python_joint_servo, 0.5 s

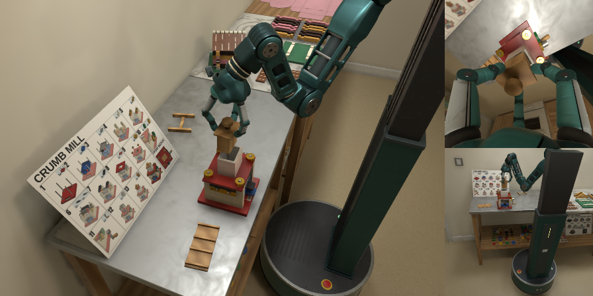R joints -55 26 125 -16 -110 -165, 341 326 1129, 2 6 -100, -87 -50 -5, 54, tips 0 -36 152, 28 16 152, -32 18 152. Torso joints 798. Base. Camera 89 965 1700, 28 -67 -69, -92 -39 0
arm.servo_j([-0.955, 0.461, 2.185, -0.274, -1.926, -2.883])
arm.gripper.move(0.054)
arm.move_thumb(0.000, -0.036, 0.152)
arm.move_index(0.028, 0.016, 0.152)
arm.move_middle(-0.032, 0.018, 0.152)
torso.move(0.798)
base.move(0.000, 0.000, 0.000)

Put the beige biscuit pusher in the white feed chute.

arm.servo_j([-0.973, 0.439, 2.176, -0.237, -1.903, -2.887])
arm.gripper.move(0.039)
arm.move_thumb(0.000, -0.022, 0.148)
arm.move_index(0.019, 0.009, 0.149)
arm.move_middle(-0.018, 0.002, 0.146)
